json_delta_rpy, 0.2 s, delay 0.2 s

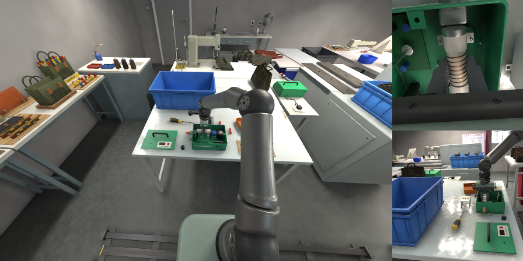R 627 115 60, 0 0 -100, 100 -3 0, 22. Base. Camera 13 152 704, 69 2 -72, 2 -100 0

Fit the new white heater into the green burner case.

{"arm": {"position": {"x": -0.1, "y": -0.2, "z": -13.1}, "grip": 0.00}}
